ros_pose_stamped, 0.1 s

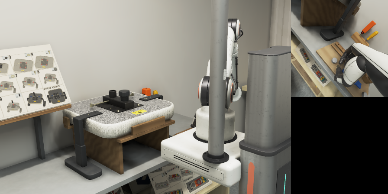R 424 -391 16, 3 2 -100, 94 35 3, 5, tips 24 48 155, 25 86 157, 9 61 105, -14 57 94, -31 55 85. Base. Camera -692 1026 748, 72 -64 -27, -67 -74 -3
pose: {position: {x: 0.4236, y: -0.3906, z: 0.0158}, orientation: {x: 0.571, y: 0.821, z: 0.015, w: 0.007}}
gripper: {position: 0.0046}
thumb: {thumb_x: 0.0243, thumb_y: 0.0477, thumb_z: 0.1546}
index: {index_x: 0.0253, index_y: 0.0858, index_z: 0.1571}
middle: {middle_x: 0.0090, middle_y: 0.0613, middle_z: 0.1050}
ring: {ring_x: -0.0139, ring_y: 0.0571, ring_z: 0.0939}
little: {little_x: -0.0305, little_y: 0.0553, little_z: 0.0848}
base: {forward: 0.0000, left: 0.0000, turn_left: 0.000}

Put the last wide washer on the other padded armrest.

pose: {position: {x: 0.4242, y: -0.3906, z: 0.0099}, orientation: {x: 0.572, y: 0.820, z: 0.013, w: 0.009}}
gripper: {position: 0.0043}
thumb: {thumb_x: 0.0242, thumb_y: 0.0478, thumb_z: 0.1549}
index: {index_x: 0.0252, index_y: 0.0860, index_z: 0.1573}
middle: {middle_x: 0.0089, middle_y: 0.0615, middle_z: 0.1053}
ring: {ring_x: -0.0142, ring_y: 0.0572, ring_z: 0.0940}
little: {little_x: -0.0304, little_y: 0.0554, little_z: 0.0850}
base: {forward: 0.0001, left: -0.0001, turn_left: 0.000}
